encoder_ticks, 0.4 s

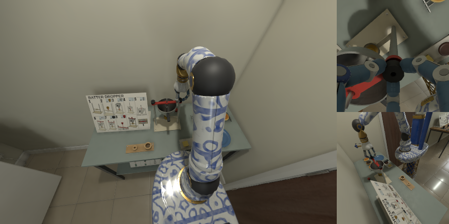R joints 0 20 -8 97 4 63 154, 511 -47 288, 1 1 -100, -96 -28 -1, 20, tips 0 -18 145, 16 9 145, -15 9 145. Torso joints 587. Base. Camera 15 136 806, 61 -13 -78, -21 -98 0
2043,2271,1953,3157,2089,2762,3806,20,0,-18,145,16,9,145,-15,9,145,587,0,0,2048

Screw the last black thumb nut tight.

2032,2271,1940,3157,2093,2763,3946,0,0,-11,141,5,4,139,-4,3,139,588,0,0,2048
